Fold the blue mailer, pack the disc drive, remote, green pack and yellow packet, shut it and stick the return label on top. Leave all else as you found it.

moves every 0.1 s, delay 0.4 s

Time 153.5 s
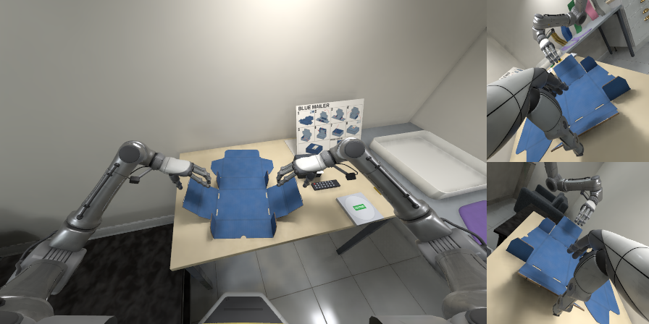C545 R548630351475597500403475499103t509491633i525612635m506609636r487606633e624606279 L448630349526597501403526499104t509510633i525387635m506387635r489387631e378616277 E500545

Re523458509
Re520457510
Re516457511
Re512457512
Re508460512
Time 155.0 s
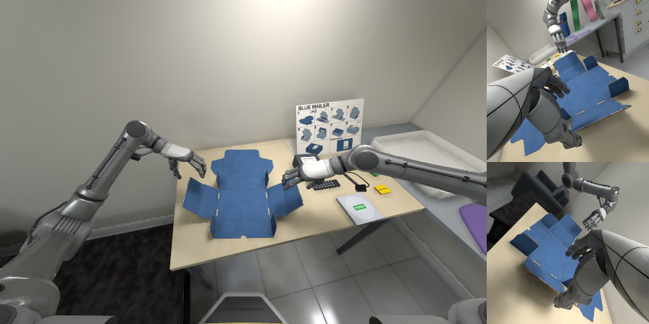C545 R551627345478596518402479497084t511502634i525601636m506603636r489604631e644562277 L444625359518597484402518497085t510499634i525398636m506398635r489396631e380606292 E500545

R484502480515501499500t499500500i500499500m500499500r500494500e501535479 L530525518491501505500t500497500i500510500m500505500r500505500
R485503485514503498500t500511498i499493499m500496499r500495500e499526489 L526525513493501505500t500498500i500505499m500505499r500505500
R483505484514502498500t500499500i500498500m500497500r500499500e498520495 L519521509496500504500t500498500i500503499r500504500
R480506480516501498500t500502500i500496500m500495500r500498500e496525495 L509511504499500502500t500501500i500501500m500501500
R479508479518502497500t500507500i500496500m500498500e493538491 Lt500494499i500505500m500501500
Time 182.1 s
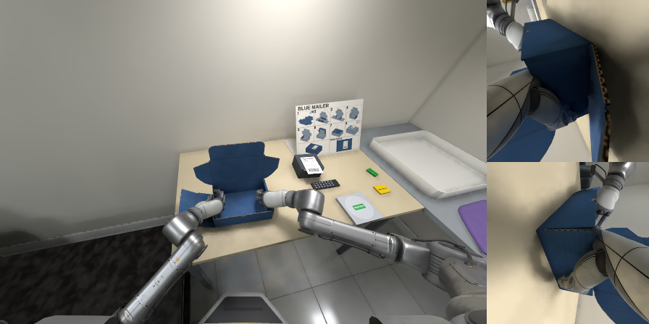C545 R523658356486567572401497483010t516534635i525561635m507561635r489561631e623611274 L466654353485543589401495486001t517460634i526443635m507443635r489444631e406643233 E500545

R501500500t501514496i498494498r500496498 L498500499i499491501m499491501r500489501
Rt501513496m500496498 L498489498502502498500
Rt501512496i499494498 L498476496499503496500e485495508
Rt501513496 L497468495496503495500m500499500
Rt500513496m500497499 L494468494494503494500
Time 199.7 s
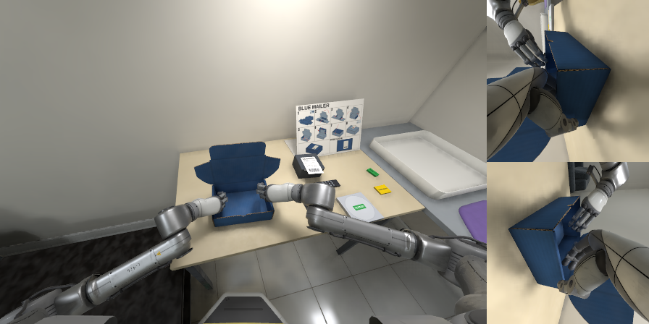C545 R525641353484564575402497482029t515528634i525573635m507573636r488574631e629604273 L467650346493565576401503489029t515473634i525428635m507427635r488427632e380627252 E500545

hold
hold
hold
hold
hold
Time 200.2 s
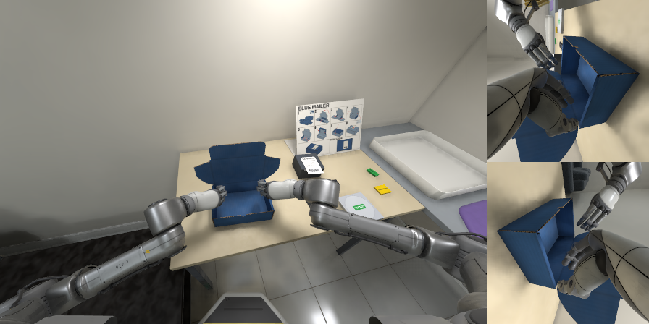C545 R525637352484564575402497482029t515528634i525573635m507573636r488574631e630602274 L467637344493564576401503489029t515472634i525427635m507427635r489426632e377624256 E500545

R501500499
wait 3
B499496503
B496485513
B492470526
B489457536
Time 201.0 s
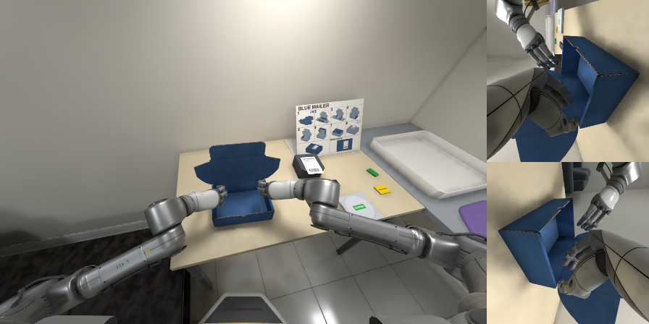C545 R525637352484564575402497482029t515528634i525573635m507573636r488574631e630602274 L467637344493564576401503489029t515472634i525427635m507427635r489426632e377624256 E500545

B488450541
B488450542
B489456538
B491467528
B495482515
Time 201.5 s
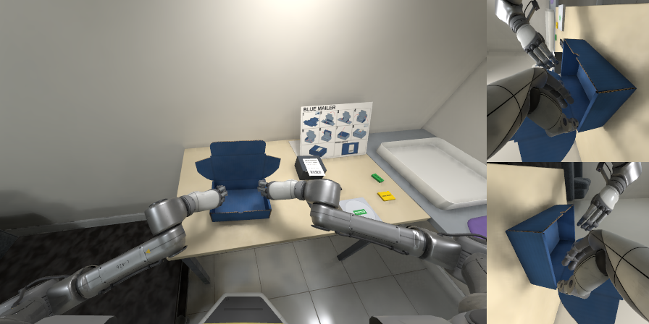C545 R526637352484564575402497482029t515528634i525573635m507573636r488574631e629602272 L468637343494564576401503489029t515472634i525427635m507427635r489426632e376624259 E500545

hold
hold
R498499499
hold
hold
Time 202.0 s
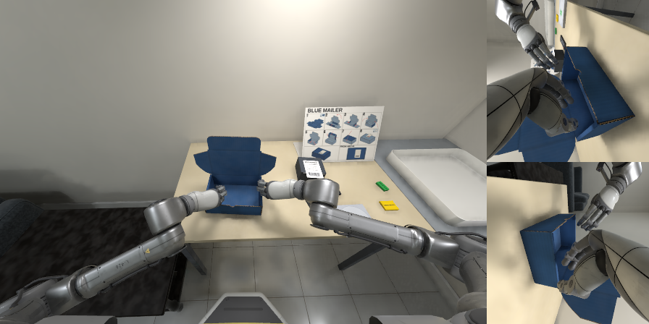C545 R524637353484564575402497482029t515528634i525573635m507573636r488574631e628602275 L466637344493564576401503489029t515472634i525427635m507427635r489426632e375624257 E500545

hold
hold
hold
R519500495495501499500 L491495500493498498500
R540501491491501498500 L484491500487496496500
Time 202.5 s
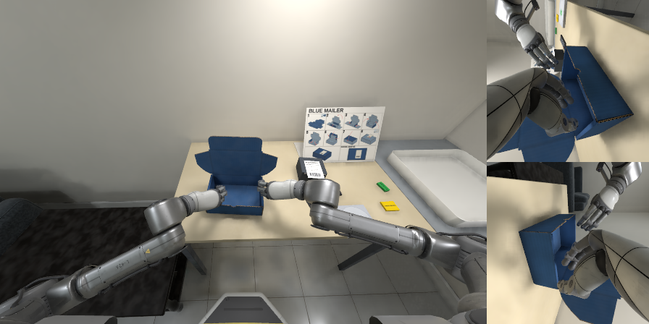C545 R525637352484564575402497482029t515528634i525573635m507573636r488574631e630602274 L467637344493564576401503489029t515472634i525427635m507427635r489426632e377624256 E500545

R548501489489501498500 L481489500485496496500
R548501489488502498500 L481489500484496496500
R548501490488502498500 L480489500483496495500
R548502490488502497500 L479489500483495495500
R548502490488502497500 L480489501484495496500
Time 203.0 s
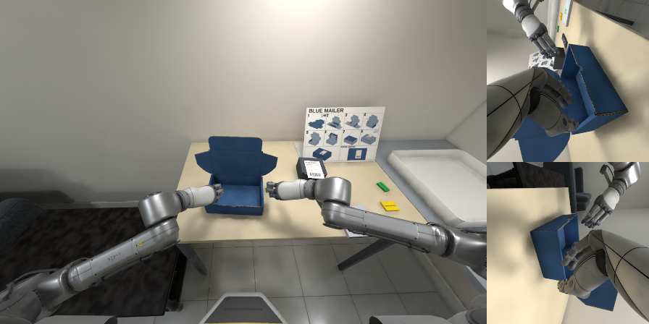C545 R536638350486571569401497483029t515528634i525573635m507573636r488574631e636593272 L463635343493574567401505485029t515472634i525427635m507427635r489426632e374620259 E500545

R548502489487502497500 L481489501484496496500
R549502490487502497500e502449500 L480490501484496495500e490481506
R549503490487502497500 L480490501484496495500e486470507
R547504489486502498500 L481491500484496496500
R547504489486502498500 L480490501484495496500
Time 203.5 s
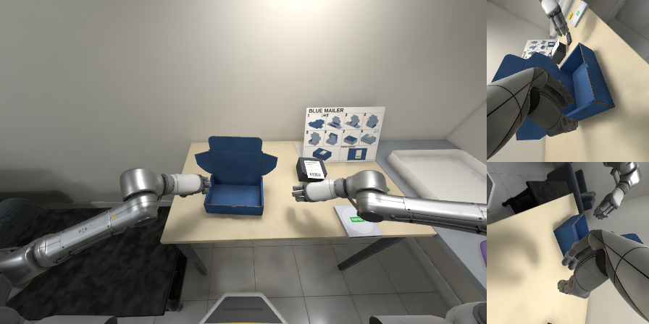C545 R562640343491584553401498487029t515528634i525573635m507573636r488574631e647561268 L452630343495591541403507475029t515472634i525427635m507427635r489426632e362603266 E500545

R546504488486502497500 L480491501483495495500
R547504487485502497500 L480491501483495495500
R547505487485502497500 L479491501484496496500
R547506487485502497500 L479491501484496496500
R546506487485502496500 L479491501484496496500
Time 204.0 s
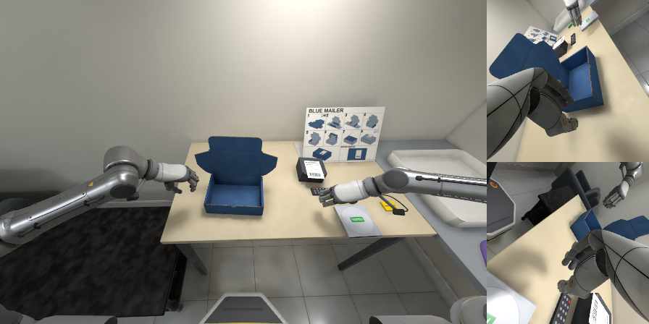C545 R588643337496595532400499491029t515528634i525573635m507573636r488574631e649544265 L442626343501599512406506465029t515472634i525427635m507427635r489426632e354587270 E500545

R543505487486502496500 L481492500485496496500
R527503491491501498500 L488494500490497497500
R510501496e498499507
Re499500504
hold
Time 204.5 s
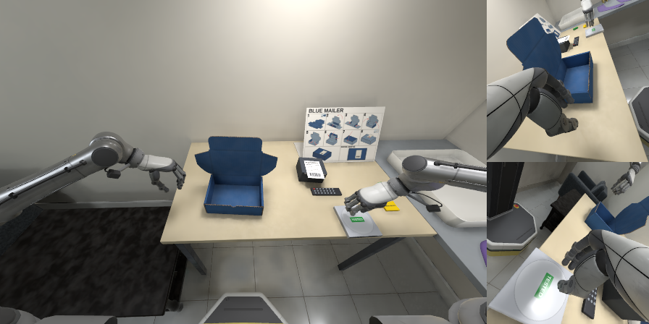C545 R613646329502600506400502495029t515528634i525573635m507573636r488574631e649543262 L431621342510598482410501457029t515472634i525427635m507427635r489426632e351577271 E500545

hold
hold
hold
Rt500498501i500504501
Rt497483502i501522499m500512500r500505501
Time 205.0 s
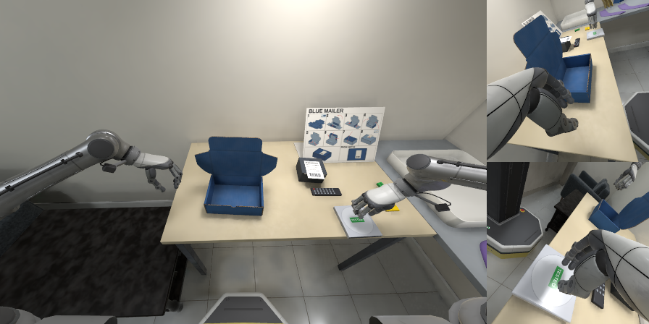C545 R618647327503600500400503495029t515528634i525573635m507573636r488574631e649544263 L429621342512596477411500455029t515472634i525427635m507427635r489426632e351575272 E500545

Rt494459497i501541493m500535496r501518500
Rt492446486i500554482m500556485r501546492
Rt494454482i499544480m499554478r501554483
Rt497471482m499533482r500545480
Rt499485488i500512491m500515489
Rr500511492
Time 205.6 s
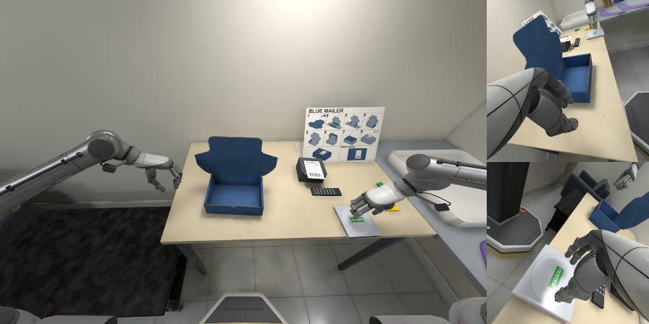C545 R618647327503600500400503495085t510500635i526604632m507597634r489586632e649544263 L429621342512597477411500455029t515472634i525427635m507427635r489426632e351575272 E500545

Rm500502498r500505496
R500504499
R500514498
R500521497
R501522497
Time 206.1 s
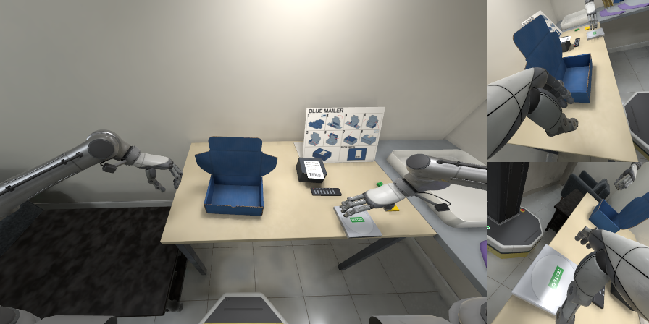C545 R618647327503600500400503495104t506461615i525642612m507643612r489641610e649544263 L429621342512597477411500455029t515472634i525427635m507427635r489426632e351575272 E500545

R500520498500500499500
R501516498
R500513498
R499510499500500500500e498508506
R499507499e498505506
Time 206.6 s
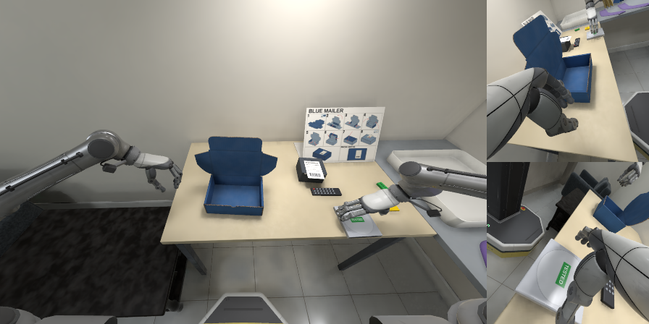C545 R618656327503600500400503495104t506461615i525642612m506643612r489643609e649549265 L429621342512597477411500455029t515472634i525427635m507427635r489426632e351575272 E500545

Re499503503
R500500499
Ri500499501m500498502r500498502
Rt500503502i500495505m500495505r500495505
Rt501507505i500492508m500492508r500491508
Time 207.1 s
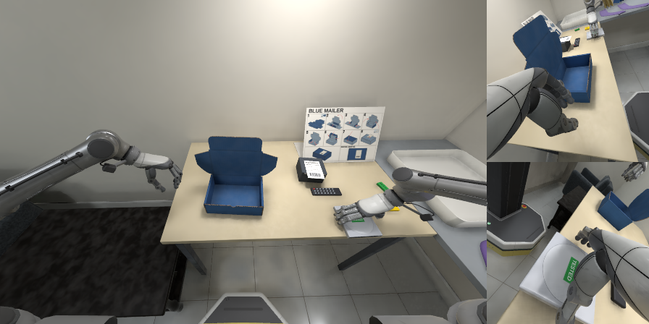C545 R619662326503600500400503495104t506461615i525642612m506643612r489643609e648553267 L429620342512597477411500455029t515472634i525427635m507427635r489426632e351575272 E500545

Rt501509509i500490510m500490510r500490509
Rt501512509i500489509m500489509r500489509
Rt501511507i500489509m500489509r500489509
Rt501510504i500500499m500494504r500495504
Rt501504502m500495503r500496503
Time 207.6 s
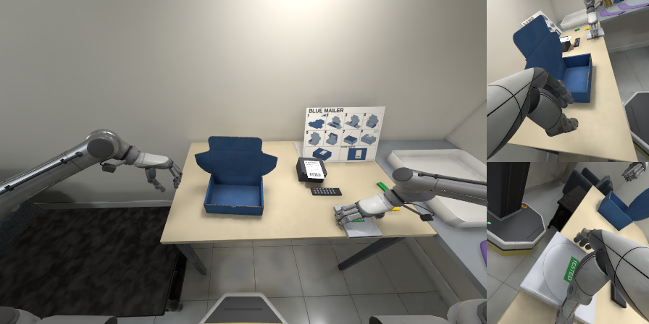C545 R619662326503600500400503495104t506463617i525637617m506638617r489638614e648553267 L429620342512597477411500455029t515472634i525427635m507427635r489426632e351575272 E500545

Rt499509505i499491504m500496500r500497501
Rt498522508i499481508m500491501r500494502
Rt498535510i499475509m500487502r500492503
Rt498535509r500494502
Rt498538509m500488502
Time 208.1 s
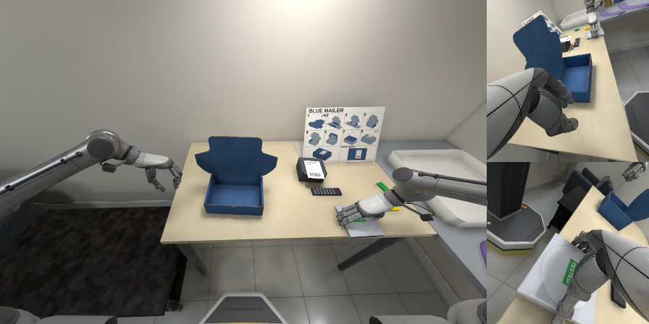C545 R619662326503600500400503495104t507475626i525630623m506627627r489627624e648553267 L429620342512597477411500455029t515472634i525427635m507427635r489426632e351575272 E500545

Rt498538509m500489502
Rt498538509
Rt498537509
Rt498537509
Rt498537508
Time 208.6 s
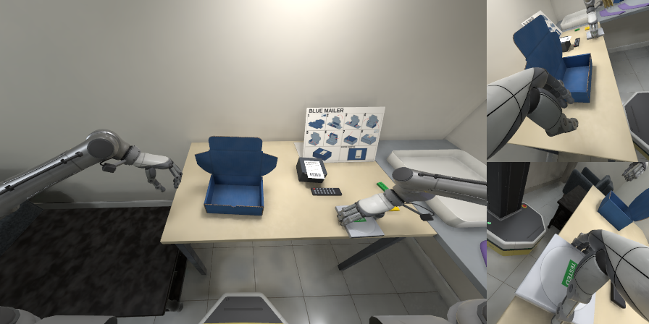C545 R619662327504600500400504495104t507477627i525623627m507624628r489624624e648553267 L429620342512597477411500455029t515472634i525427635m507427635r489426632e351575272 E500545

Rt498537508
Rt497536508
Rt497535509m500487503r500494502
R499500499t497535509
Rt497536509
Rt497537509m500488502
Rt497537509
Rt497536509
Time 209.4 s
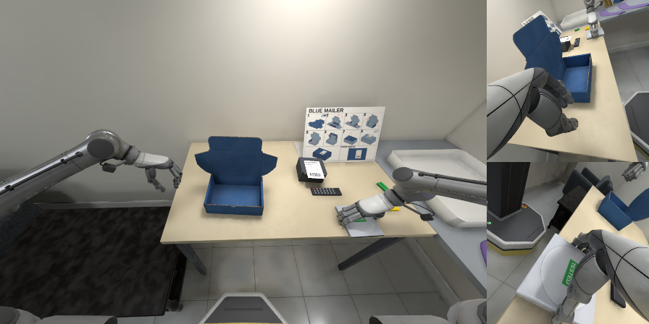C545 R619662327503600500400503495104t507478628i525624627m507625627r489625624e648553267 L429620342512597477411500455029t515472634i525427635m507427635r489426632e351575272 E500545

Rt497536508
Rt497536508
Rt497536508
Rt497535508
Rt497535508
Rt497535508
Rt497535508
R499498499t497535508
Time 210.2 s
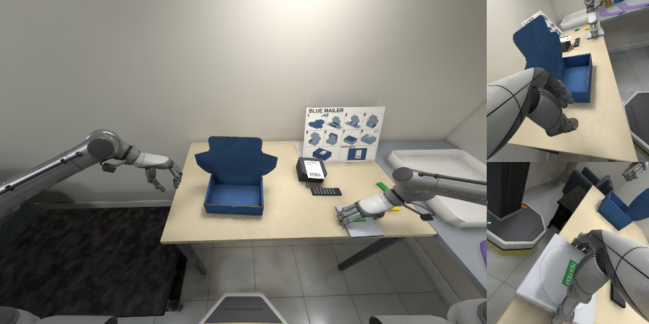C545 R619662327504600500400504495104t507478628i525624627m507625628r489625624e648553267 L429620342512597477411500455029t515472634i525427635m507427635r489426632e351575272 E500545

R499494499t497535508
R500489499t497535508i499480506
R500484499t497535508
R499486499t497535508 L499499498
R499492499t497535508
Rt497535508
R500498500t497535508
Rt496535508m499487502r500493502
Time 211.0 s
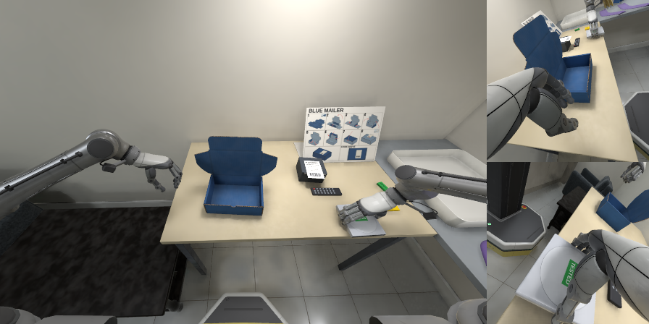C545 R619659326503600500400503495104t507478628i525624627m507625628r489625624e649551266 L429620342512597477411500455029t515472634i525427635m507427635r489426632e351575272 E500545

Rt496534508
R498496499t496534508m499487503
R494486502t496534508r500494502
R486476506t496535508
R471477507t496534508e498490505
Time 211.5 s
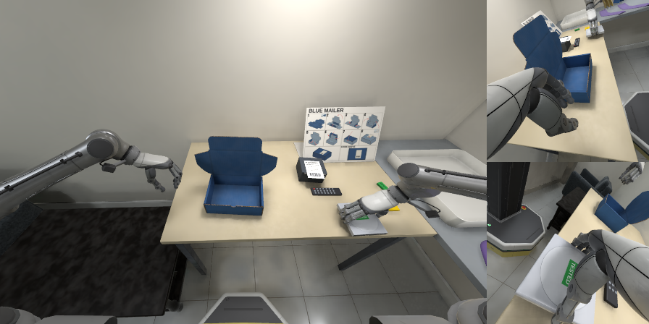C545 R619657326503600500400503495104t507478628i525624627m507625628r489625624e649550265 L429620342512597477411500455029t515472634i525427635m507427635r489426632e351575272 E500545

R458483506500501500500t496534508e497495510
R449487506t496534508e496500513
R447488506t496534508i499481506e495501515
R447488507501501501500t496534508
R446488507t496534508
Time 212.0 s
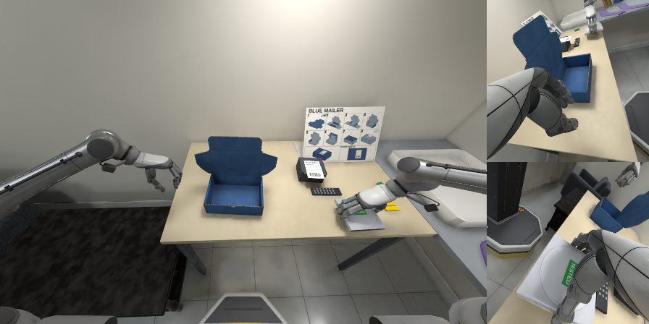C545 R612650329504600500400504495104t507478628i525624627m506625628r489625624e648546266 L429620342512597477411500455029t515472634i525427635m507427635r489426632e351575272 E500545

R446488506500501501500t496534508
R447489506t496534508
R447489507501501500500t496534508r500493503e486507529
R447489508501502500500t496534508e485506530
R446489508501503501500t496534508e482510531
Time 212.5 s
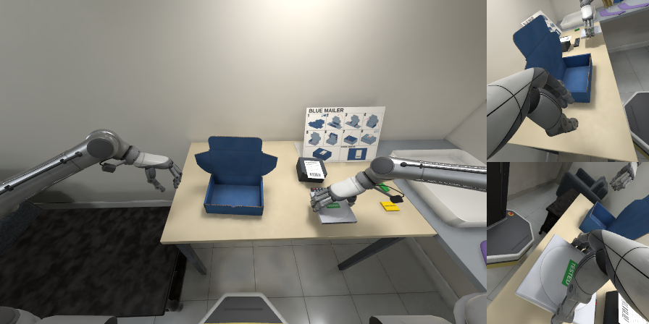C545 R587645333504600500400504497104t507478628i525624627m506625628r489625624e646547274 L429620342512597477411500455029t515472634i525427635m507427635r489426632e351575272 E500545

R447490508500503501500t496534508r500492503e480514531
R447491509501503501500t495534508e477512533
R448492510501502501500t495534508e473514534
R448495512t495534508e470517534
R448497514501501501500t495534508m500487502e466517534
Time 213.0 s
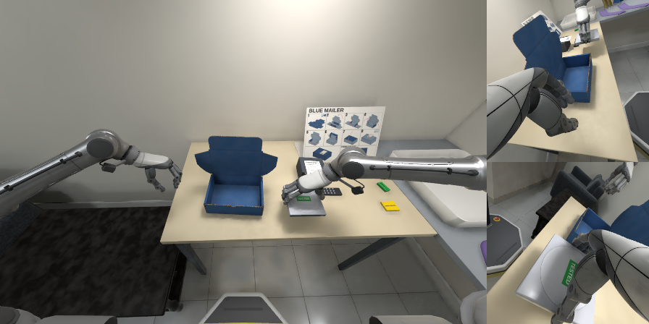C545 R555639338504600499400504501104t507478628i525624627m506625628r489625624e639551289 L429620342512596477411500455029t515472634i525427635m507427635r489426632e351575272 E500545

R448499514t495534508e463516533
R448498514t495534508
R448499514501501500500t495534508
R449499514t495534508
R449499514t495534508
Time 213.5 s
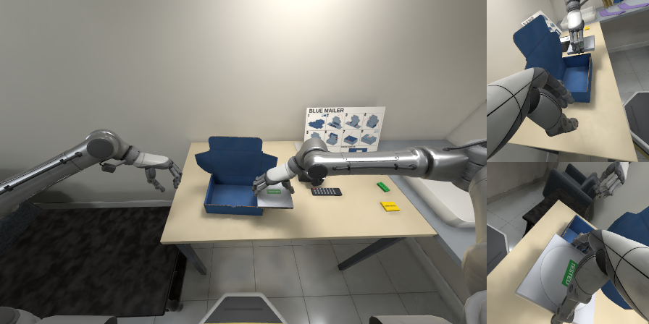C545 R526636345504600499400504504104t507478628i525624627m506624628r489624625e624559308 L429620342512597477411500455029t515472634i525427635m507427635r489426632e351575272 E500545

R453499513501500501500t495534508
R471498508t495534508
R491498503t495534508m500486503
Rt495534508
Rt495534508i499482506r500492503
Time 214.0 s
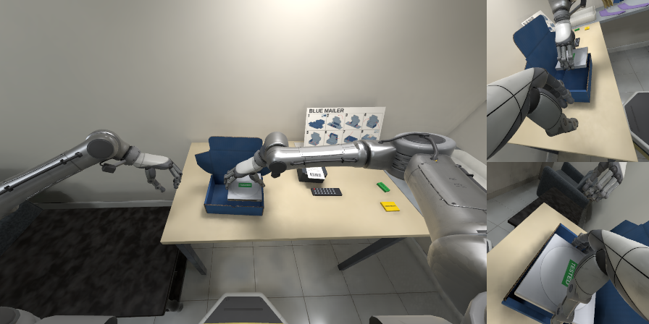C545 R498636353504600499400504505104t507478628i525624627m507624628r489624625e601566323 L429621342512596477411500455029t515472634i525427635m507427635r489426632e351575272 E500545

Rt495534508
Rt495534508
R501498499t495534508
R502498499t495534508
Rt495534508r500491503
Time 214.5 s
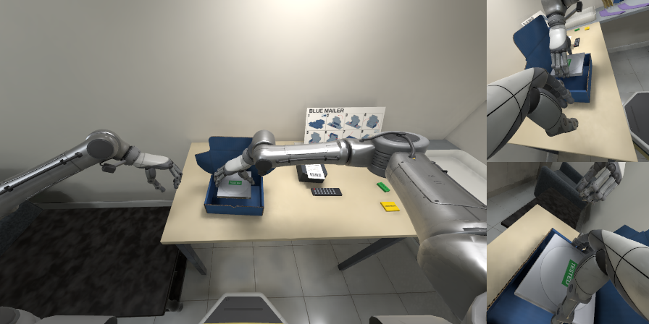C545 R490636355504600499400504505104t507478628i525624627m507624628r489624625e594568326 L430620342512597477411500455029t515472634i525427635m507427635r489426632e351575272 E500545

Rt495534508
Rt495534508
Rt495534508
R501505499t494534508
R501518499500501500500t494534508e497510499
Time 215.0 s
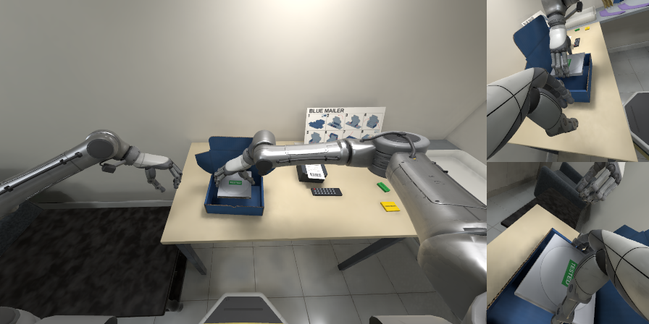C545 R490636356503600500400504505104t507478628i525624627m507624628r489624625e594568326 L430621342512596477411500455029t515472634i525427635m507427635r489426632e351575272 E500545

R501528498t494534508e495516498
R501530498t494534508e495519497
R501530498t494534508e495520496
R501529498t494534508e494519496
R501525498t494534508e495516496
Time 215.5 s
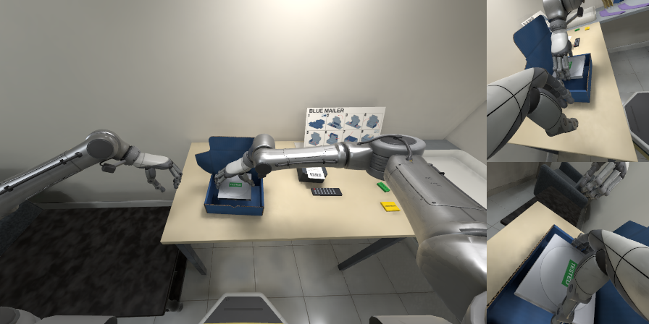C545 R490642356504600499400504506104t507478628i525624627m507624628r489624625e594570326 L430620342512596477411500455029t515472634i525427635m507427635r489426632e351575272 E500545

R501518499501501501500t494534508i500483505e495512498
R501512499t494534508
R501509498t494534508
R501506498t497517505i500492503m500493501r500496502
R501502499t500501500i499500500m499500500r499500500
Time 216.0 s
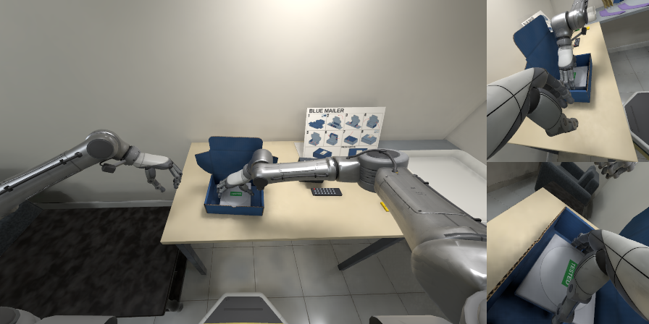C545 R490658355504600499400504506104t507478628i525624627m507624628r489624625e591580324 L430620342512596477411500455029t515472634i525427635m507427635r489426632e351575272 E500545

Rt500499500i500501500m500501500r500501500
Ri500501499m500501499r500501499
Rt500500499m500501499r500501499
Ri500501499r500501498
Rt500498496i500505496m500505496r500505496
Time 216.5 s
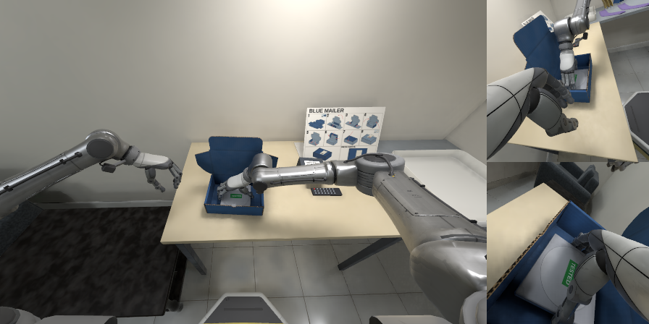C545 R490662355503600500400503507104t507476626i525625627m507625628r489625625e590583323 L430620342512597477411500455029t515472634i525427635m507427635r489426632e351575272 E500545

R501499499t500492492i500510491m500510491r500508493
Rt499490491m500509492r500509493
Ri499505496m500505496
Rt499492492
Rt499495496
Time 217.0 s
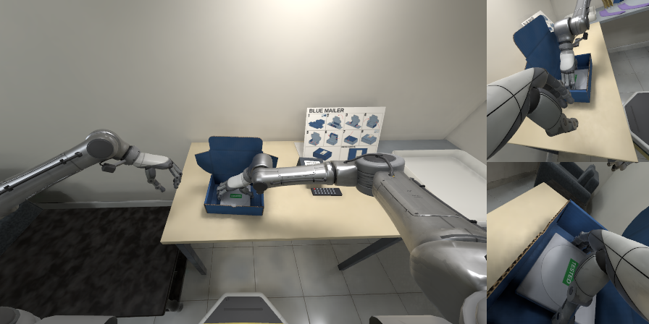C545 R490662355503600500400503507104t507478627i525629624m507629625r489629621e590583323 L430620342512596477411500455029t515472634i525427635m507427635r489426632e351575272 E500545

Rt500496498i500499501
hold
hold
hold
hold
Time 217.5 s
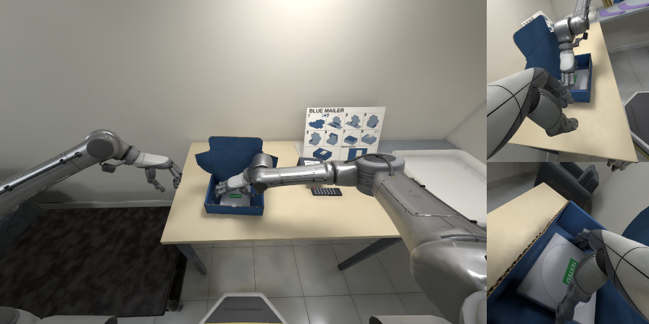C545 R490662355503600500400503507104t506468619i525636618m507636619r489636615e591583323 L430620342512596477411500455029t515472634i525427635m507427635r489426632e351575272 E500545

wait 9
R502490498
R502479498
R501467499
R501458499t500502501i500498502m500498502r500498502
R503454498500501500500t500503505i500495505m500494505r500494505
R509457496499503500500t501509507i500492507m500491507r500491507
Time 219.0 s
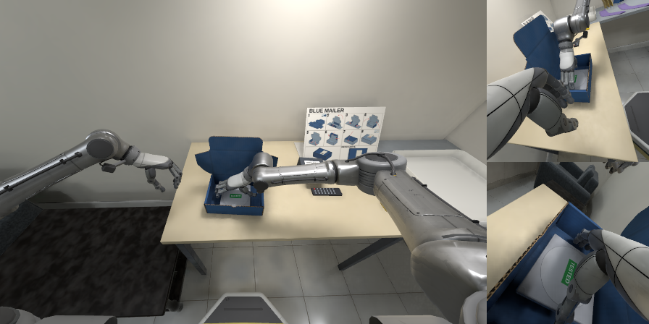C545 R491659355503600500400503507104t506466618i525635618m507636619r489636615e591582323 L430620342512596477411500455029t515472634i525427635m507427635r489426632e352575272 E500545

R524470493499508500500t501511507i500490508m500490508r499489508
R539485490500514500500t502512505i500489507m500489507r499489508
R548494488500517500500i500489507m500489507r500489507
R551498486500518500500i500489507m500489507r500489506
R552499486500519500500t500502500i500489505m500489504r500489504
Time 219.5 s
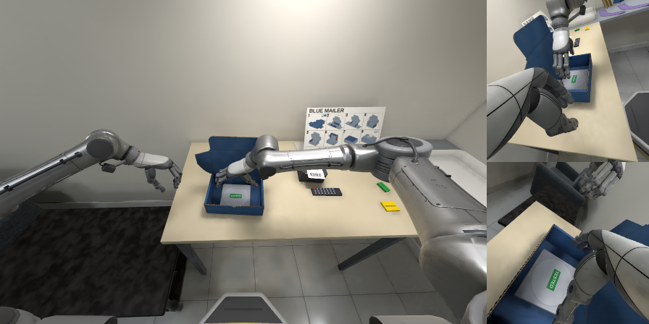C545 R494637355503600500401503511104t507472624i525629624m507629625r489629621e597570324 L430620342512596477411500455029t515472634i525427635m507427635r489426632e352575272 E500545

R552499486500519500500t500503501i500488503m500489502r500489502
R552499486500519500500t501506504i500489502m500489501r500490501e538496461
R552500486499519500500t501509504i500491500m500489500r500490500
R552499487499519500500t501510503i500492500m500489500r500490500
R552499489500518500500t502511502i500491500m500489500r500489500
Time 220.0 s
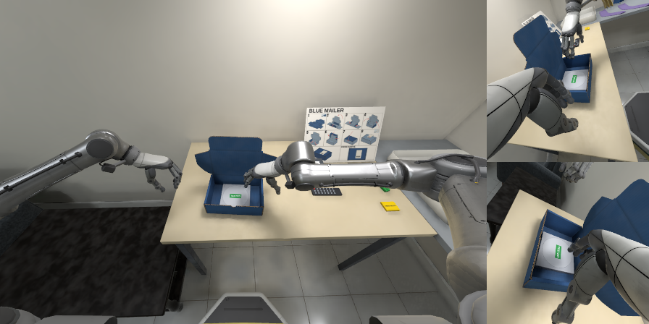C545 R516634349502600500408502540104t508483629i525614634m507614635r489613631e620571308 L429620342512596477411500455029t515472634i525427635m507427635r489426632e351575272 E500545

R552500496500518500500t502510501i500495500m500495500r500495500
R552500504500519500500t502510500i500496500m500495500r500495500
R552500509500519499500t502510500i500496500
R553500512500519499500t502509500i500496500
R552499513501519500500t500508500i500493500m500496500
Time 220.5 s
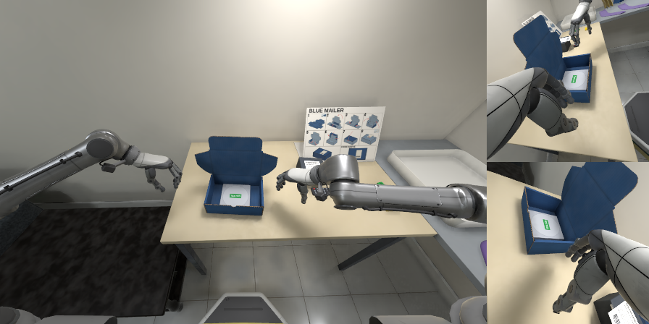C545 R544633342501600499428501569086t510495634i524598636m507596635r489596631e639567285 L429620342512596477411500455029t515472634i525427635m507427635r489426632e351575272 E500545

R552499513501519500500t500499500i501500500m500499500
R552499513500519500500t500501500i500501500e506486484
R551500514500518499500i500502500m500502500e504487489
R546508517501517499500e501499496
R539517521501516500500
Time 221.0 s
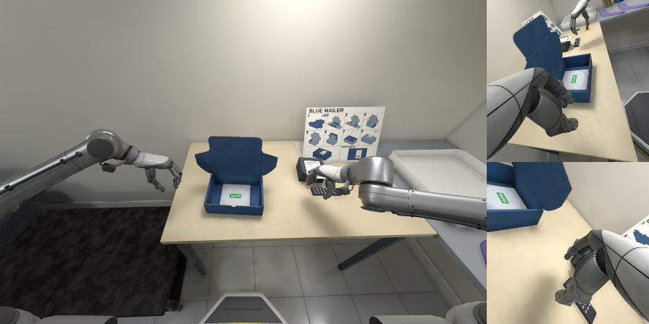C545 R575633348500600499460501592062t512511634i524589636m507589635r489592631e648559268 L429620342512596477411500455029t515472634i525427635m507427635r489426632e351575272 E500545

R534526526501515500500
R528530526500513499500
R516519516500508499500
R504506505
hold
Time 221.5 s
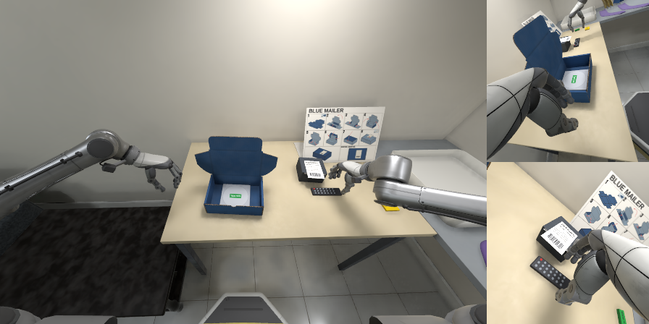C545 R599637357499600499489501599064t512511634i525591636m507591635r489591631e650556263 L429620342512597477411500455029t515472634i525427635m507427635r489426632e351575272 E500545

hold
hold
hold
R499500500
R498499500
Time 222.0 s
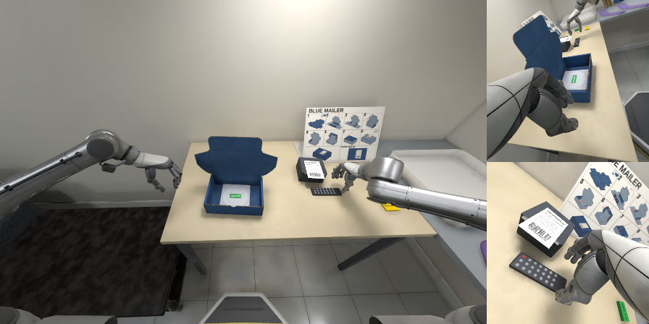C545 R607645364500600499502501600064t512511634i525591636m507591635r489591631e648564266 L429620342512597477411500455029t515472634i525427635m507427635r489426632e351575272 E500545

R498499500
hold
hold
hold
R500509499501500500500
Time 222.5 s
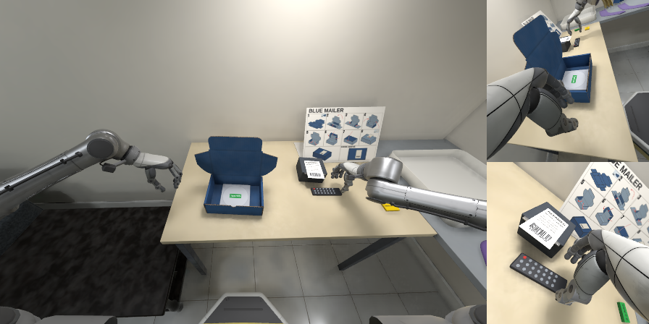C545 R606646364500600499501501600064t512511634i525591636m507591635r489591631e648564266 L429620342512597477411500455029t515472634i525427635m507427635r489426632e351575272 E500545

R499519499
R499522499
R499521499
R500518499
R500515498
R500511499
